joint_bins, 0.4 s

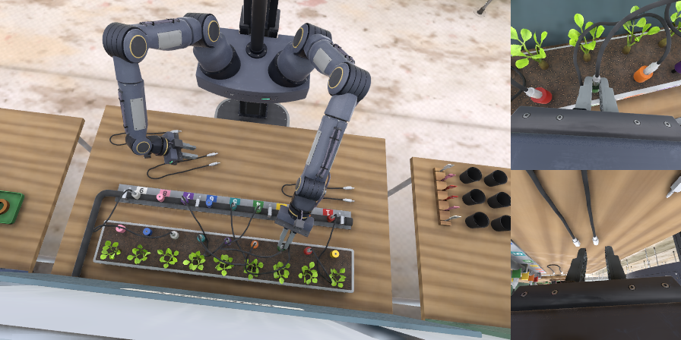R joints 16 50 -7 91 24 64 37, 436 -197 861, -23 67 -71, -94 -33 -1, 27. L joints 3 58 4 66 -18 16 -12, 753 166 938, 66 -21 -72, -30 -95 0, 10. Torso joints 542. Base. Camera 891 38 1957, -35 1 -94, -10 99 5

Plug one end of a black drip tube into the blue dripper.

128 128 128 128 128 128 128 62 128 122 130 130 128 125 126 0 128 128 128 128
